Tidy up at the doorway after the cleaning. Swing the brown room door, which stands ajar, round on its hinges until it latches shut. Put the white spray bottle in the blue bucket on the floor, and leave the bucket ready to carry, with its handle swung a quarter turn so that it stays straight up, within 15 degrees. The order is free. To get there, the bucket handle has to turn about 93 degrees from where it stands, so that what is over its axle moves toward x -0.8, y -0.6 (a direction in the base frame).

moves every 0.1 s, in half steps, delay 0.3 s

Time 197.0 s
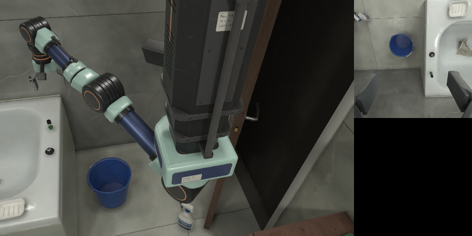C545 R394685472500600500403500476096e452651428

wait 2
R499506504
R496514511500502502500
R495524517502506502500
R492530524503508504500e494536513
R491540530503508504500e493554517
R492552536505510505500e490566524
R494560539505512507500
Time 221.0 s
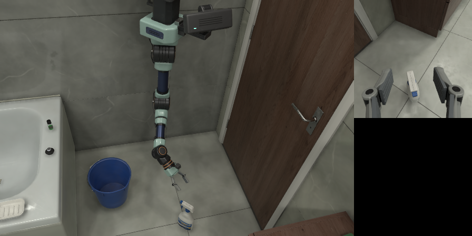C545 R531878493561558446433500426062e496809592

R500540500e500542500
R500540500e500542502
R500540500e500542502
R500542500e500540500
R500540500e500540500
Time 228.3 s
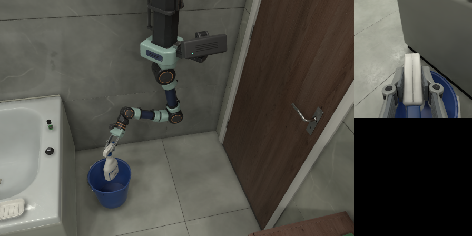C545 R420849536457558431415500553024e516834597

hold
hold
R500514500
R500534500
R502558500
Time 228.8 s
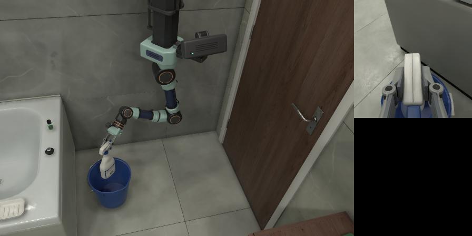C545 R417849538454558433417500556024e515835596

R502576502
R502592502
R502600502
R502600502
R502598502
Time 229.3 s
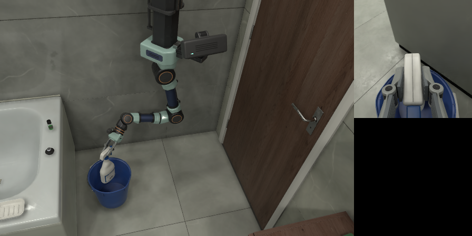C545 R417867537453556432417499556024e518834597

R503602504
R503598504
R500600502
R502598502
R503590504
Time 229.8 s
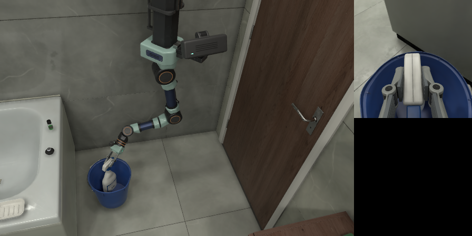C545 R417895537453556432417499556024e513835595

R503578504
R502556502
R502536500
R500522500
R500516502
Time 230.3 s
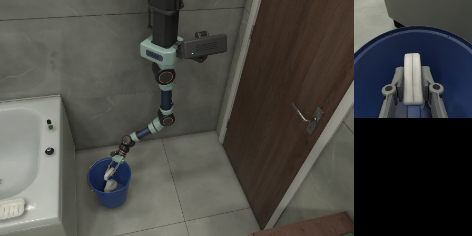C545 R417918538453557432417500556024e502837592

hold
hold
hold
R500500500500500500540
R500500498500500500540
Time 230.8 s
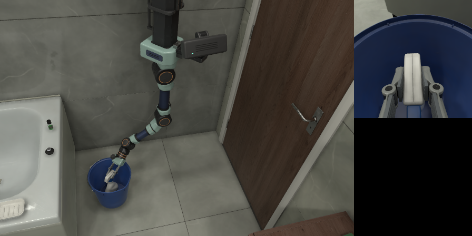C545 R417922538454558432417500556024e499837592

R500500498500500500540
R502500502500500500540
R502500502500500500533
hold
hold
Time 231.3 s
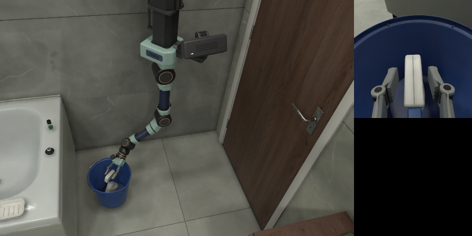C545 R417922538454558432417500556059e499837592

hold
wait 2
R501492504
R506478509
R511462516
R516448524
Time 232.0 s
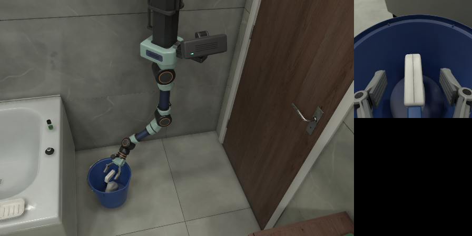C545 R417921538454558433417500556079e500837592

R509448527506496509500
R496462527513490520500
R482476525521484529500
R474486527528482536500
R470490529531480539500
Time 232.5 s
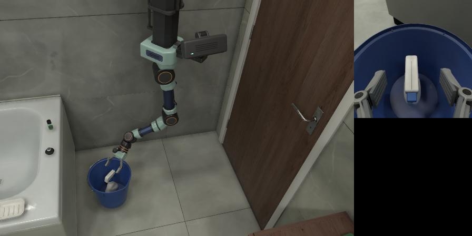C545 R420909544452558434416491553079e511836593

R472494529533480537500
R472492527534480535500
R472492527534480535500
R470492529536480535500
R470492529536480533500
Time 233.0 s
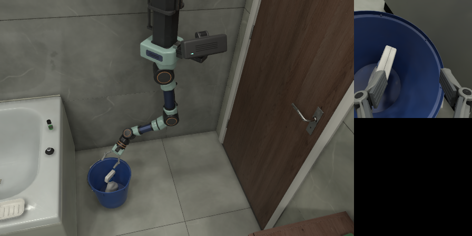C545 R412907552444558441418450528079e511836592

R472492527537480530500
R472494527539480530500
R472494529539480530500
R472494529539480530500
R472492529541480528500
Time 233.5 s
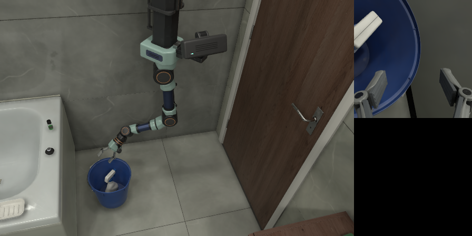C545 R404905559437559449436424491079e509836591

R474492527538482524500
R476498524536484522500
R479504522532486519500
R486514514524490512500
R491526508513494506500
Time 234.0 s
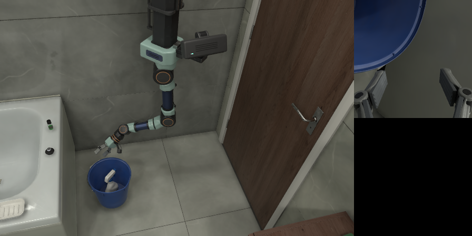C545 R397903567430559459462421452079e506836591

R496526503
R500512502
hold
hold
hold
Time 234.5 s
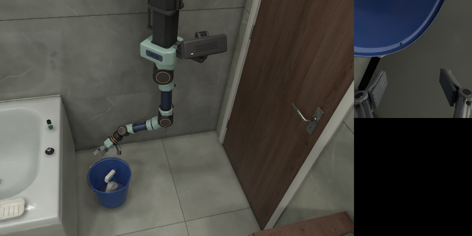C545 R394908569429559461470425441079e503837591

R491516497
R485532496
R485538496
R491542497
R498544498
R498542498
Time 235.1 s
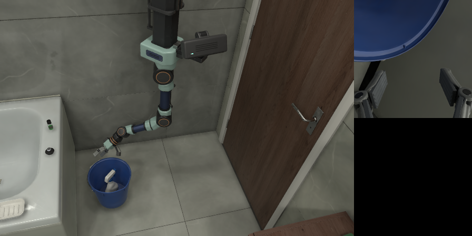C545 R392912568429559461470425441079e497837591

R492530491
R488514486
R490496488
R493480493
R500472498
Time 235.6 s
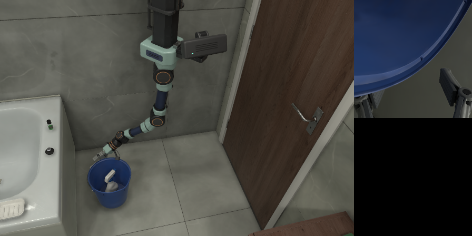C545 R391922567429559461470425442079e488836591

R502464498
R505460493503496504500
R509458490507492505500
R514456486509486507500
R519454479514482510500
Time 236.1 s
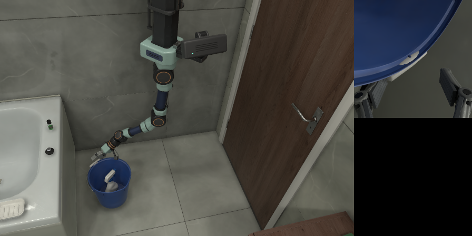C545 R390915566429559462470425441079e495837591

R524450474516476512500
R530450471518474513500
R531456468519474515500
R537458465519472515500
R539464465519472515500
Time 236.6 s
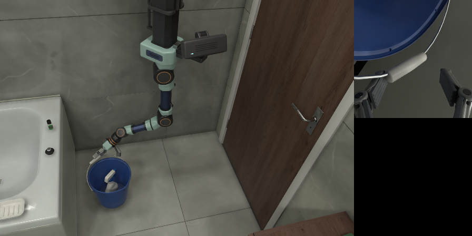C545 R395902561431559458487432428079e506836592

R541470465519474515500
R543476464519474517500
R541480467519474517500
R541484467519474517500
R539488469517474515500
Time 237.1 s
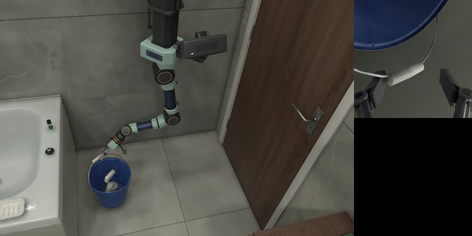C545 R405892552434558452515448416079e516835595

R536492472517476515500
R533494476514480514500
R529496479512482512500
R525498482512484510500
R520500485510486509500
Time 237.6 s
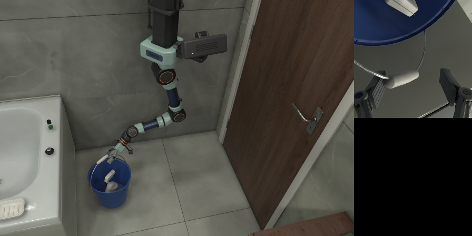C545 R416889545436557447541467415079e522832601

R516502487508488509500
R516502489508490509500
R515502491507492507500
R513502492507492505500
R511500492505492505500
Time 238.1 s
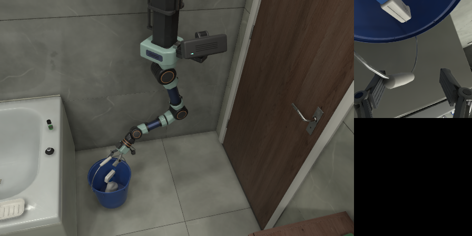C545 R422888541438556445555480419079e524831604

R505500495
hold
hold
R493498509
R489494518
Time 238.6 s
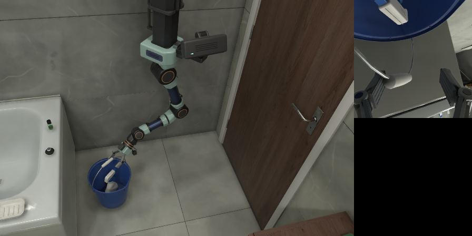C545 R425889539439556444560486421079e524831606

R500476524
R517456532
R533444537
R539436538
R541434540
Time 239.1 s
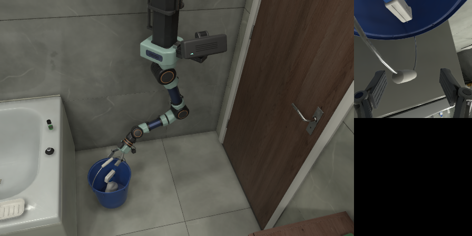C545 R424885543439556443560486421079e529830604

R541436538
R533450527500500500500
R521468519
R510484511
hold
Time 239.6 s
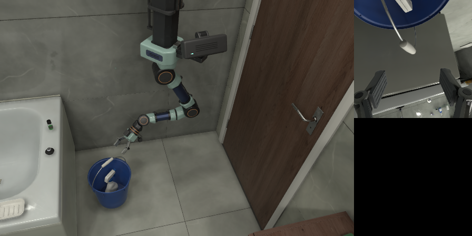C545 R435868554439556444560486421079e546822599

hold
hold
hold
hold
hold
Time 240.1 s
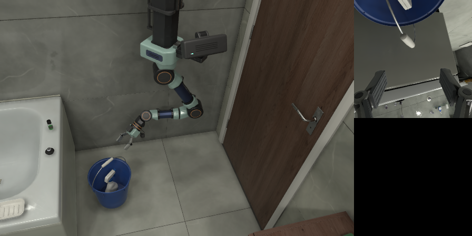C545 R437865555439556444560486421079e548820597

hold
hold
hold
hold
hold
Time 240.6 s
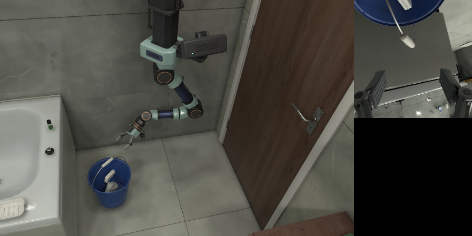C545 R437865555439556444560486421079e548820597

done
